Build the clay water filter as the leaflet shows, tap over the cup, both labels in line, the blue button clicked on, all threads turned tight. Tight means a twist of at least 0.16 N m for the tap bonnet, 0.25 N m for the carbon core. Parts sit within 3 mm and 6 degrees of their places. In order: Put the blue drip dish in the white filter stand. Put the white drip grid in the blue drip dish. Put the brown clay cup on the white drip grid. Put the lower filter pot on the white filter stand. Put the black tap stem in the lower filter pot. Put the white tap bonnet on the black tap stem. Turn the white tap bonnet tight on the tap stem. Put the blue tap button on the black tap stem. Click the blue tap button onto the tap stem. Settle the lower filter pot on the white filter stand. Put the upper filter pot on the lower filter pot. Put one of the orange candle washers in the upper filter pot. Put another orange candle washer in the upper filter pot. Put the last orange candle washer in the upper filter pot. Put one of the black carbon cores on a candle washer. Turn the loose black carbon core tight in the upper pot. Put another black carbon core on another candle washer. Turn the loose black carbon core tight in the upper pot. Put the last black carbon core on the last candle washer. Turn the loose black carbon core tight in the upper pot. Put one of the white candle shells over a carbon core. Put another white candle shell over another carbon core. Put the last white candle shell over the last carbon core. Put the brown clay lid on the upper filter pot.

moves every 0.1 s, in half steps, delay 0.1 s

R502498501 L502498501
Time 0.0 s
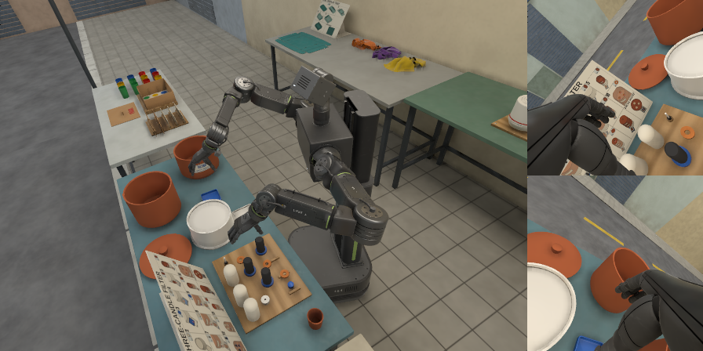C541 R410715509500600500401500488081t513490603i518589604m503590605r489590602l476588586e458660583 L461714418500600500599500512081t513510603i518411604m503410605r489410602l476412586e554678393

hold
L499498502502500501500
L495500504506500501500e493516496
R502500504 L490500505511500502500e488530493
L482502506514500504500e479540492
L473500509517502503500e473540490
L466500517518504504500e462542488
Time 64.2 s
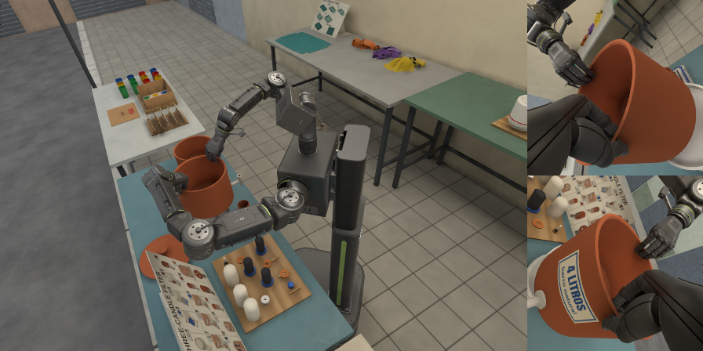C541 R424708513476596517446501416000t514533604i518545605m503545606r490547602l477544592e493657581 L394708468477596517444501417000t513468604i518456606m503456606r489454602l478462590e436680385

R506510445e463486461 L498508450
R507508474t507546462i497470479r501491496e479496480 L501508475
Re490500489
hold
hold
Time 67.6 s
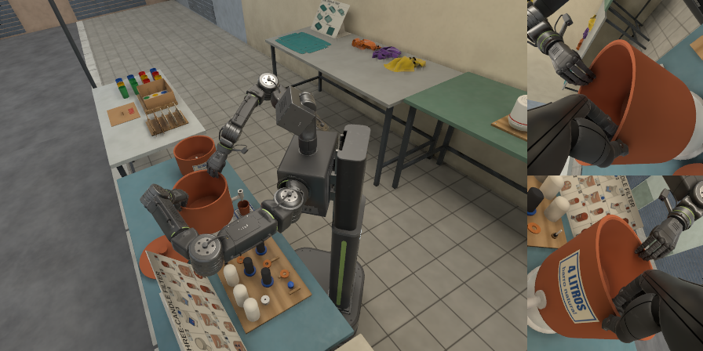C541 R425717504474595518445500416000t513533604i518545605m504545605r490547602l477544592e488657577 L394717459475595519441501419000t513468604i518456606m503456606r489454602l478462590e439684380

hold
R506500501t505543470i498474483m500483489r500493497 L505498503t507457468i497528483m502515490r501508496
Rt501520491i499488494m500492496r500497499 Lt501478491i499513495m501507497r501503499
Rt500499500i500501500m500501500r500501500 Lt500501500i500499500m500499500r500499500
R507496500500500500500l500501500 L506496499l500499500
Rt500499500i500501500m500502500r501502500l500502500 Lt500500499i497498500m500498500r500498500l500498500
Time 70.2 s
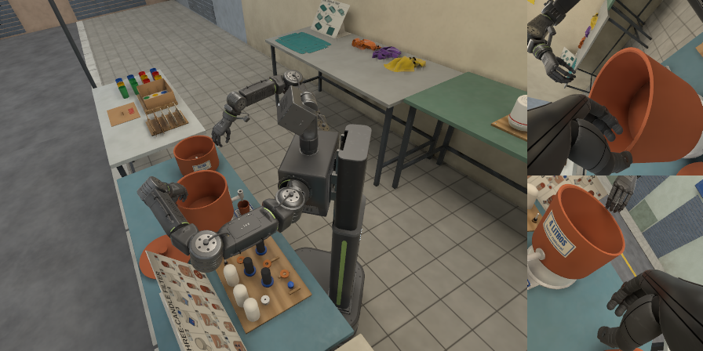C541 R431704547488599510423497436023t513522605i518557605m503557605r490557603l477559592e515664596 L394708459474595518443500418023t513479604i518443605m503444605r489443602l477442592e439681381

R520504645489526488500e556536521 L502478501
R522504643489526488500e549532516 L502480501
R520504635490526489500e538526512 L503482499
R518504622492524490500 L501482498
R513502586495518492500 L501486498
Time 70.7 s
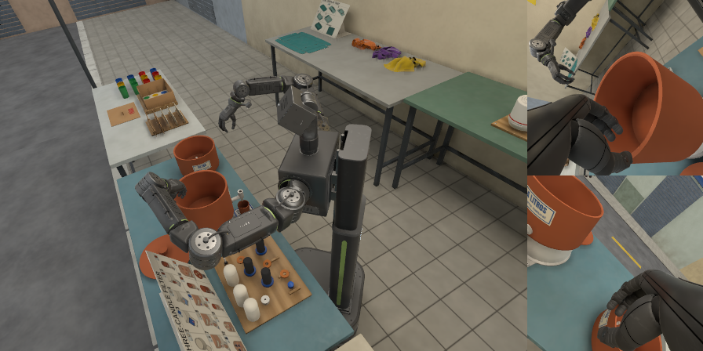C541 R435705576498600502413499451023t513522605i518557605m503557605r490557603l477559592e527672601 L394704459474595518443500418023t513479604i518443605m503444605r489443602l477442592e438680382

R508500547
hold
hold
hold
hold
hold
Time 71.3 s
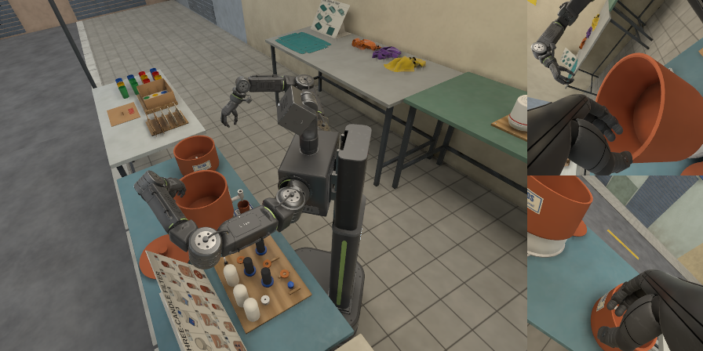C541 R436705585500600501410501457023t513522605i518557605m503557605r490557603l477559592e529674601 L394703459474595518443500418023t513479604i518443605m503444605r489443602l477442592e438679382

L503500499
hold
L503500499
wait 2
Li500499501
Lt499505501i499493502m501505497r500502499
Lt500516502i498482502m501515485r501514490l502508497
Lt500526500i496474499m501518470r502522475l504520487
Lt500527498i496476497m501513467r502521462l505525472
Lm501505474r501509465l504518465
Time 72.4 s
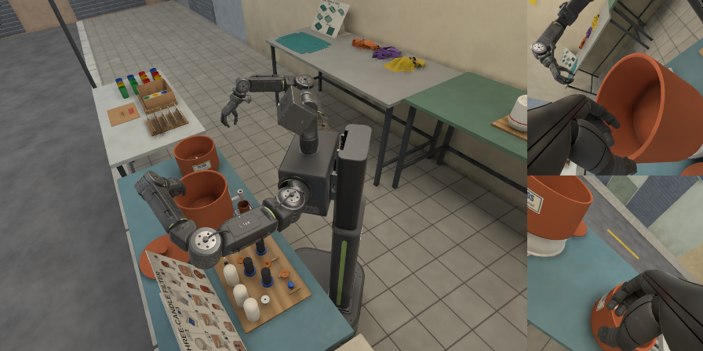C541 R436705585500600501410501457023t513522605i518557605m503557605r490557603l477559592e529674601 L394703459474595518443500418037t513492606i516426607m504458590r490457592l479451588e438679382

Lr501502481l502507474
Lm501501493r500499491
Li500499500r500499497
Ll500500498 B500499501
Lr500500499 B500495507
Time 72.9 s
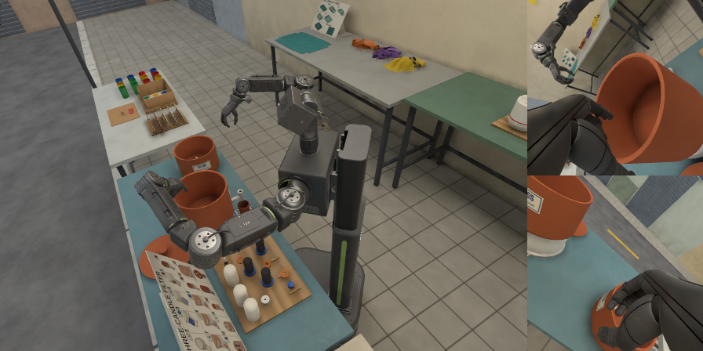C541 R436705585500600501410501457023t513522605i518557605m503557605r490557603l477559592e529674601 L394703459474595518443500418060t512510603i513412604m505464563r492466557l483468553e438679382

B499489516
L503498502l500500499 B498482526
B498475534
B498468543
Ll500499499 B498462551
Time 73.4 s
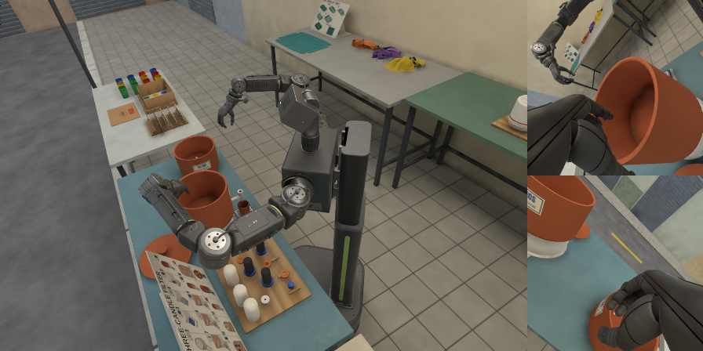C541 R432705583500600501413501451023t513522605i518557605m503557605r490557603l477559592e523674607 L398703456473595516449500414060t512511603i513412604m506464562r492466556l482468551e447679382

B498457559
B499453566
B499449572
B499445577
B499442580
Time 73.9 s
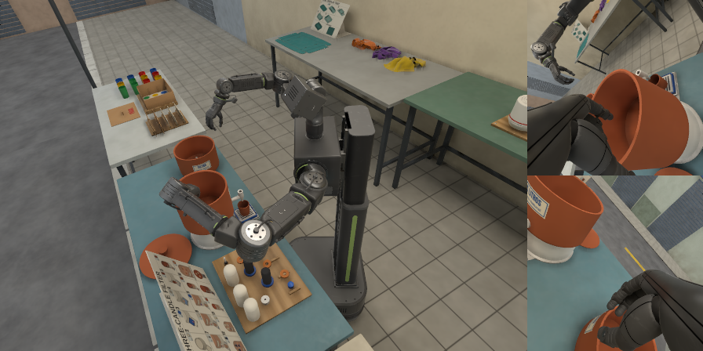C541 R417705580500600501426501433023t513522605i518557605m503557605r490557603l477559592e501674623 L412703448470595510469500405060t512511603i513412604m506464562r492466556l482467550e476679387

B499440583
B499439585
B499438586
B499439585
B499440583
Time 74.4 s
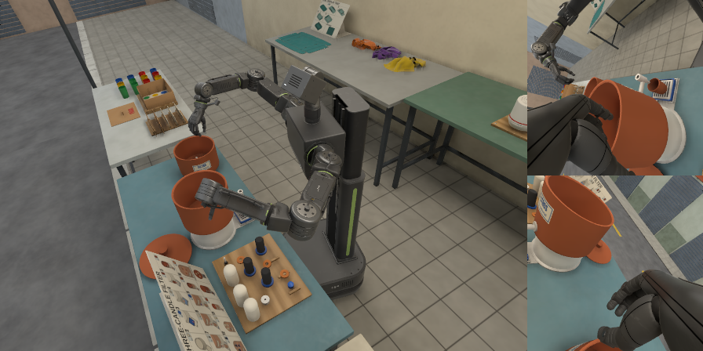C541 R398705571500600501449501414023t513522605i518557605m503557605r490557603l477559592e466674636 L433703443469595500498500400060t512511603i513412604m506464562r492466556l482467550e512679403

B499442581
B499444577
B498448572
B498452566
B498457560
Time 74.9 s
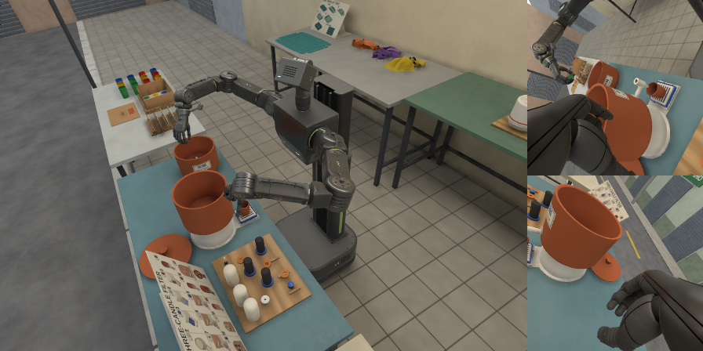C541 R384705557500600501475501403023t513522605i518557605m503557605r490557603l477559592e430674639 L453703444470595492527500404060t512511603i513412604m506464562r492466556l482467550e541679428

B499462553
B499468545
B499475536
B499481526
B499488517
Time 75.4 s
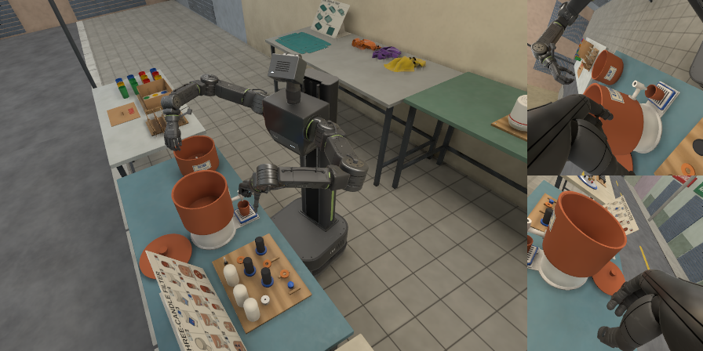C541 R377705546500600501493501400023t513522605i518557605m503557605r490557603l477559592e408674635 L465703448472595486544500410060t512511603i513412604m506464562r492466556l482467550e555679448

hold
hold
hold
hold
hold
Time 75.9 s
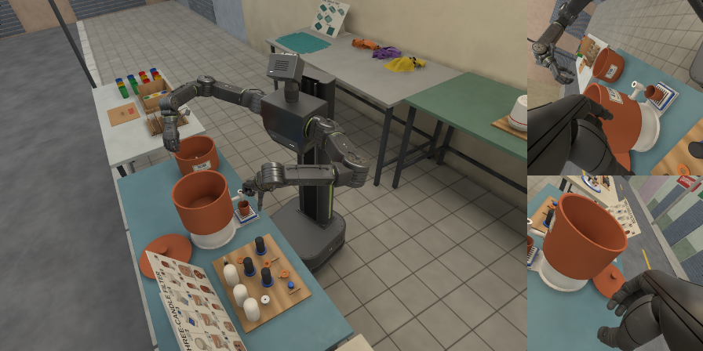C541 R376705544500600501496501400023t513522605i518557605m503557605r490557603l477559592e405674634 L468703448472595486546500411060t512511603i513412604m506464562r492466556l482467550e557679451

hold
L478532493505488496500t500495501i499505501
L453568485509476494500t500490501i499511501
L432600477512466489500t500488501i499512501
L423610473512462489500t500487500i500509499
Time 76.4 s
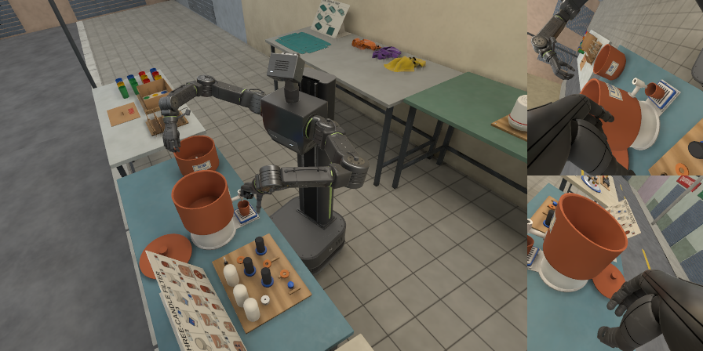C541 R377705544500600501496501400023t513522605i518557605m503557605r490557603l477559592e405674634 L463709447476596487553501415049t512504604i512421606m506464562r492466556l482467550e552682450

L420614474512460489500t500488500i500508499e428526495
L422616475512458489500t500488500i500510500
L422616475512458489500t500487500i500512500
L420616474512458489500t500489500i500512500
L418616472514458490500t500491500i500511500
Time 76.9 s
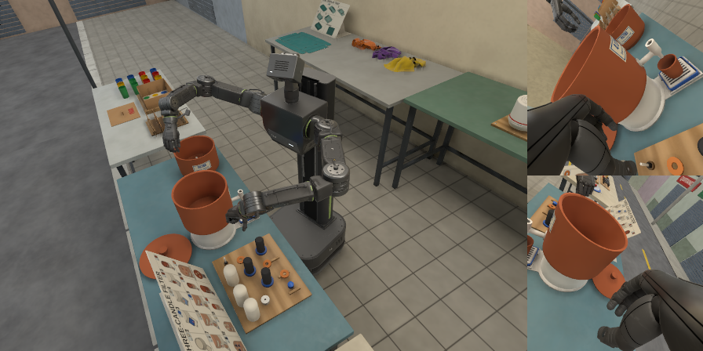C541 R376705544500600501496501400023t513522605i518557605m503557605r490557603l477559592e405674634 L448731442488599491573503432026t512487605i512434606m506464562r492466556l482467550e540687450

L420616474514460490500t500492500i500506500
L424610474512462489500t500497500i500505500e393550532
L434600478509464489500t500496500
L451582484507474493500t500497499i501507499r500500499
L471564489502482497500t500499500i500501500r500500499
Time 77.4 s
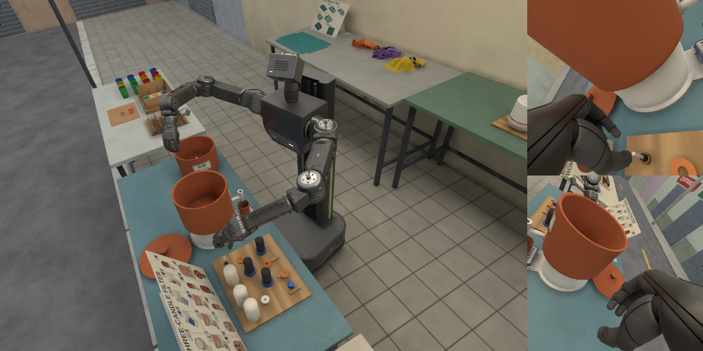C541 R376705544500600501496501400023t513522605i518557605m503557605r490557603l477559592e405674634 L432755436498600499589501455010t513477605i512445606m506464562r492466556l482467550e519697454

L489538495t500499500i500499500r500499500
L498518499r500500501
hold
hold
L502500501
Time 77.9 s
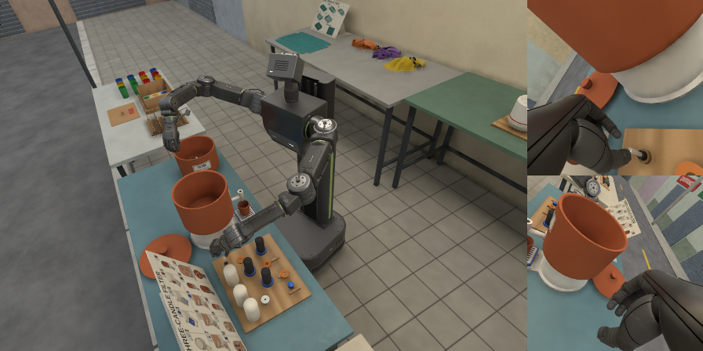C541 R376705544500600501496501400023t513522605i518557605m503557605r490557603l477559592e405674634 L428763435500600500593500462008t513475605i513446605m506464562r492466556l482467550e512702458

hold
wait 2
L504502500502488501500
L506508499502476501500
L506516499502470501500
L506522499500474500500
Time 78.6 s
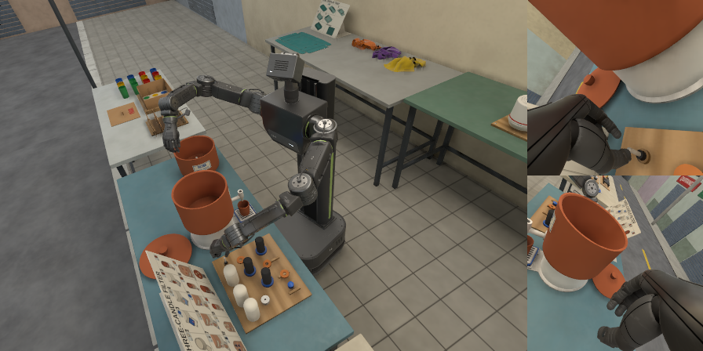C541 R376705544500600501496501400023t513522605i518557605m503557605r490557603l477559592e405674634 L428765434500600500595500470008t513475605i513446605m506464562r492466556l482467550e514702457

L504524500500484500500
L503524499
L503520499
L502516501
L502510501
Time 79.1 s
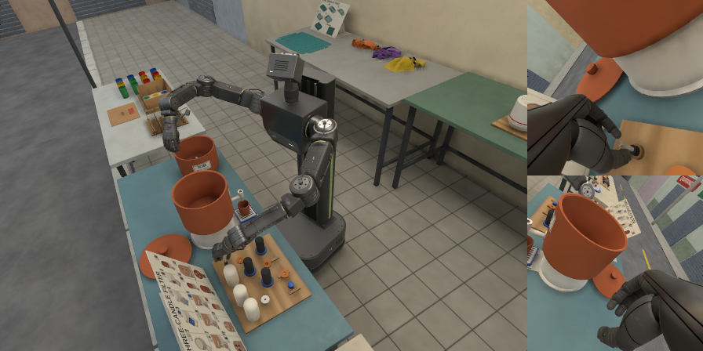C541 R376705544500600501496501400023t513522605i518557605m503557605r490557603l477559592e405674634 L429770434500600501598500479008t513475605i513446605m506464562r492466556l482467550e515704457

hold
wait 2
Lt500497500i500503500
Lt500495500i500505500
Lt500495500i501505500
Lt500495500i501506500
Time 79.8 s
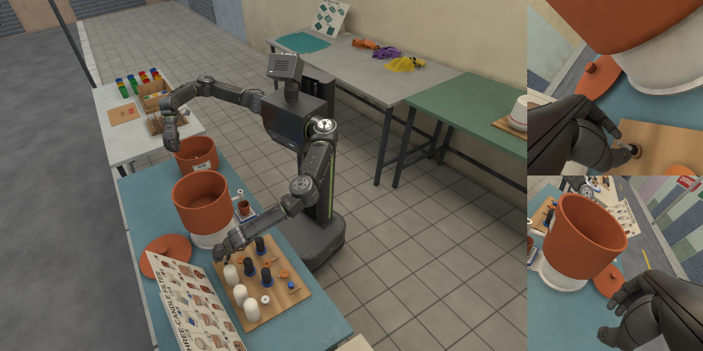C541 R376705544500600501496501400023t513522605i518557605m503557605r490557603l477559592e405674634 L429771434500600500598500479005t513473605i513448606m506464562r492466556l482467550e515705457

Lt500495500i501506500
Lt500495500i501505500
Lt500499499i500504499
Lt500497498m500500499r500500498l500500499
Lm500500498l500500498
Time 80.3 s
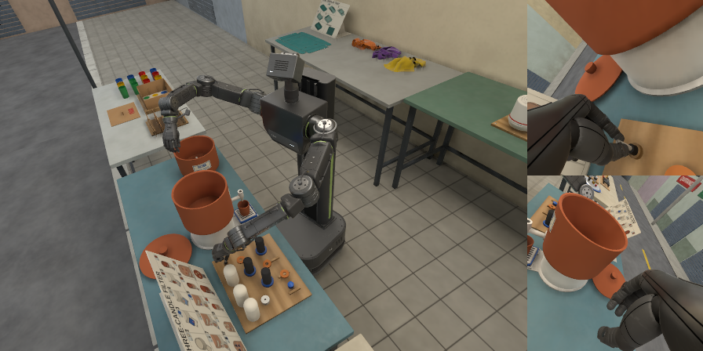C541 R376705544500600501496501400023t513522605i518557605m503557605r490557603l477559592e405674634 L429771434500600500598500479000t513469605i514453606m506464562r492466556l482467550e515705457

Lr500500498
Lm500500498r500499498
hold
hold
L505458503
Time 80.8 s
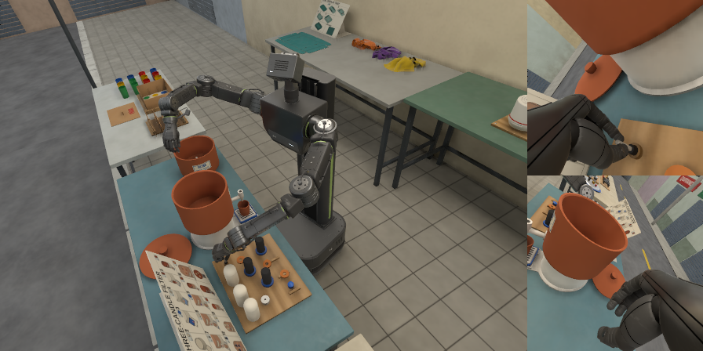C541 R376705544500600501496501400023t513522605i518557605m503557605r490557603l477559592e405674634 L429771434500600500598500479000t512469604i513454606m506464559r492466553l482467548e515705457

L510420506500498500500e525448483
L526390519500496500500e549424471
L544388535500494500500e568412470
L566404553500490500500
L581422567502488501500
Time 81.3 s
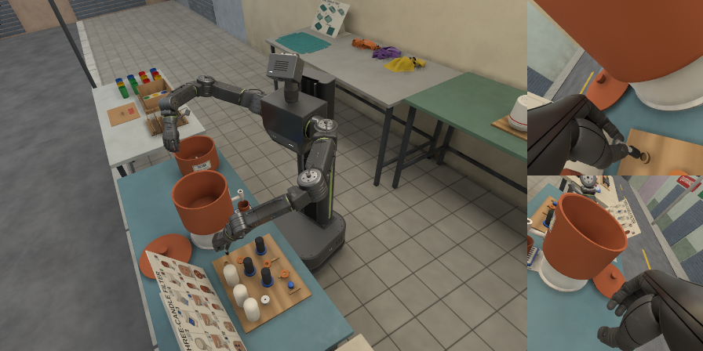C541 R376705544500600501496501400023t513522605i518557605m503557605r490557603l477559592e405674634 L433754438500600500598500481000t512469604i513454606m506464559r492465553l482467548e522694453

L592442579503486499500
L594452587503486499500e599442496
L587454594503484499500
L575454603503484499500
L554452614501482498500
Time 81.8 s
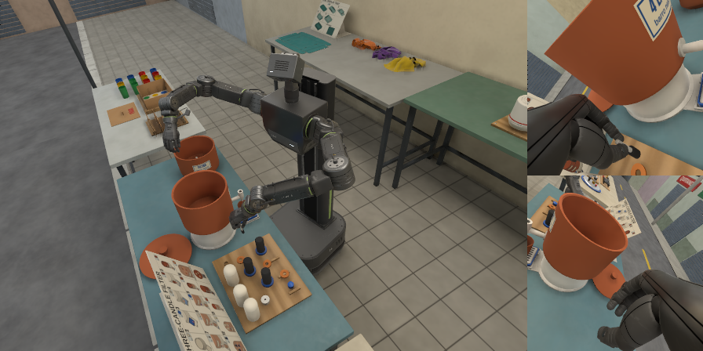C541 R376705544500600501496501400023t513522605i518557605m503557605r490557603l477559592e405674634 L450742454499600500600501491000t512469604i513454606m506464559r492465553l482467548e544680450

L534452620501482498500
L508452623501484498500
L488454625500484500500e449454510
L472456624500484500500e423452513
L463458620500484500500e407450520
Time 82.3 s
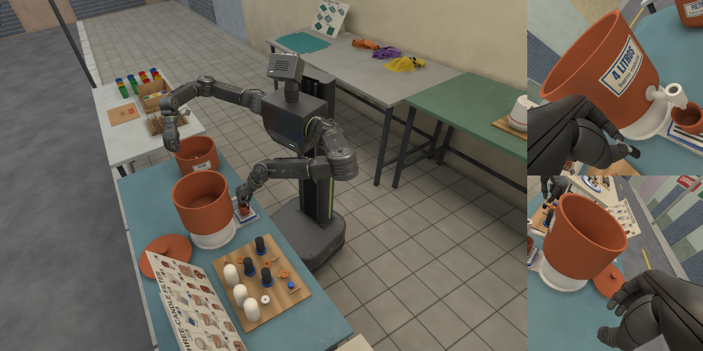C541 R376705544500600501496501400023t513522605i518557605m503557605r490557603l477559592e405674634 L454732479500600500600500504000t512469604i513454606m506464559r492465553l482467548e547671452

L461460612502486501500e404456525
L464468600502488501500
L474486576502492501500
L484504549502494501500
L494510525
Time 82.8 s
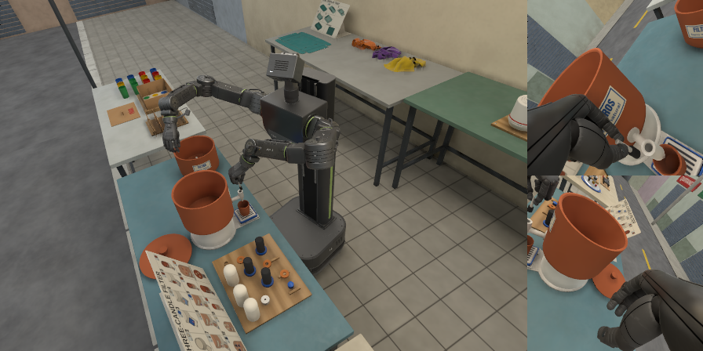C541 R376705544500600501496501400023t513522605i518557605m503557605r490557603l477559592e405674634 L446726501500600500599500513000t512469604i513454606m506464559r492465553l482467548e526662458

hold
hold
hold
L503500499
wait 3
L504500498
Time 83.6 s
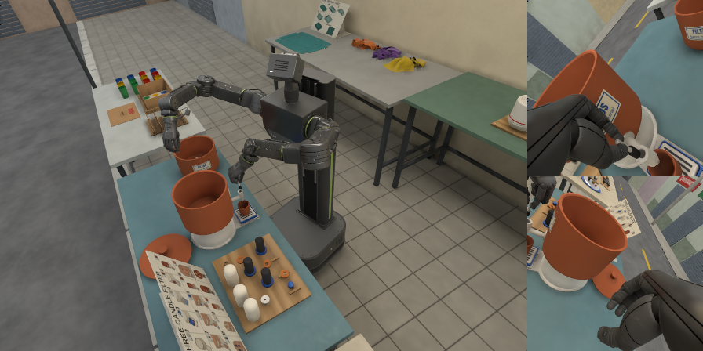C541 R376705544500600501496501400023t513522605i518557605m503557605r490557603l477559592e405674634 L446728502500600500599500514000t512469604i513454606m506464559r492465553l482467548e525663458

hold
hold
hold
L502508501
L502516501498502499500
L502522501
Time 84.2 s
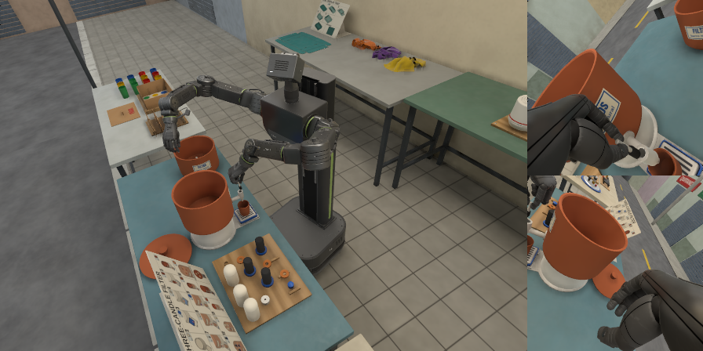C541 R376705544500600501496501400023t513522605i518557605m503557605r490557603l477559592e405674634 L446728502500600500599500514000t512469604i513454606m506464559r492465553l482467548e525663457

L502522501
L502522501
L503520499
L503520499
L503520499
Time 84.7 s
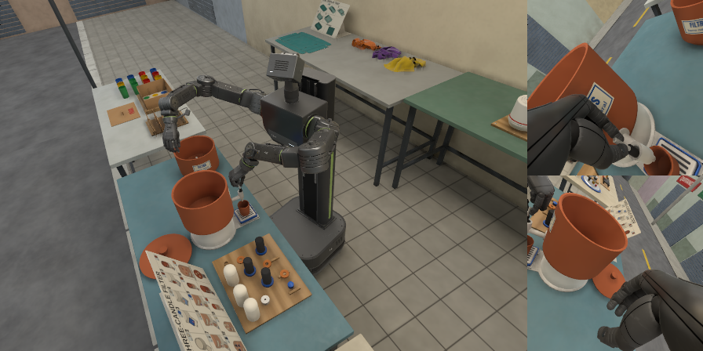C541 R376705544500600501496501400023t513522605i518557605m503557605r490557603l477559592e405674634 L446733502500600500599500513000t512469604i513454606m506464559r492465553l482467548e523666457

L503520499
L503516499e492506502
L503510499
hold
Lt501498500i501504498l500499499
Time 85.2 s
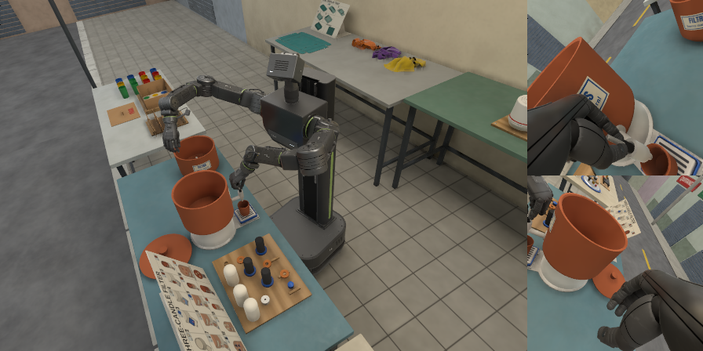C541 R376705544500600501496500400023t513522605i518557605m503557605r490557603l477559592e405674634 L446736502500600500599500513000t512468604i513453606m506464559r492465553l482467548e522667457

hold
hold
hold
hold
L503498502
